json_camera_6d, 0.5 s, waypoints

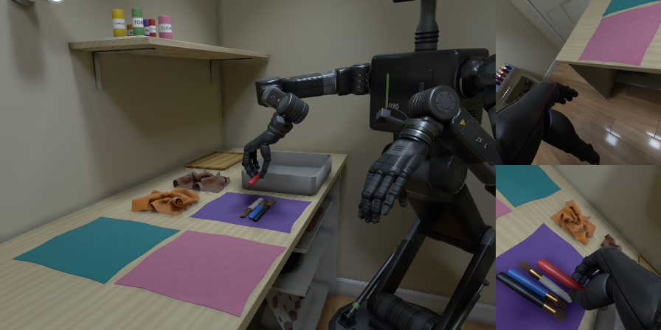R 29 27 1096, 3 97 24, -96 -4 28, 12, tips 14 34 125, 21 61 125, 4 60 125, -12 58 121, -28 57 109. L 272 85 721, 2 97 24, 85 -14 51, 96, tips 15 12 123, 21 -106 124, 4 -106 125, -13 -107 122, -28 -104 102. Base. Camera 1191, -2 -97 -24
{"right": {"position": [0.029, 0.027, 1.096], "rotation": [-0.286, 0.237, -0.929, -0.958, -0.044, 0.284], "gripper": 0.012, "thumb": [0.014, 0.034, 0.125], "index": [0.021, 0.061, 0.125], "middle": [0.004, 0.060, 0.125], "ring": [-0.012, 0.058, 0.121], "little": [-0.028, 0.057, 0.109]}, "left": {"position": [0.272, 0.085, 0.721], "rotation": [-0.527, -0.191, 0.828, 0.850, -0.145, 0.507], "gripper": 0.096, "thumb": [0.015, 0.012, 0.123], "index": [0.021, -0.106, 0.124], "middle": [0.004, -0.106, 0.125], "ring": [-0.013, -0.107, 0.122], "little": [-0.028, -0.104, 0.102]}, "base": [0.000, 0.000, 0.000]}

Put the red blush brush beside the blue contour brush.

{"right": {"position": [0.041, 0.085, 1.062], "rotation": [-0.285, 0.233, -0.930, -0.958, -0.044, 0.283], "gripper": 0.000, "thumb": [0.015, 0.043, 0.122], "index": [0.020, 0.057, 0.124], "middle": [0.005, 0.057, 0.123], "ring": [-0.012, 0.058, 0.121], "little": [-0.028, 0.057, 0.109]}, "left": {"position": [0.272, 0.085, 0.721], "rotation": [-0.526, -0.191, 0.828, 0.850, -0.144, 0.507], "gripper": 0.096, "thumb": [0.015, 0.012, 0.123], "index": [0.021, -0.106, 0.124], "middle": [0.004, -0.106, 0.125], "ring": [-0.013, -0.107, 0.122], "little": [-0.028, -0.104, 0.102]}, "base": [0.000, 0.000, 0.000]}
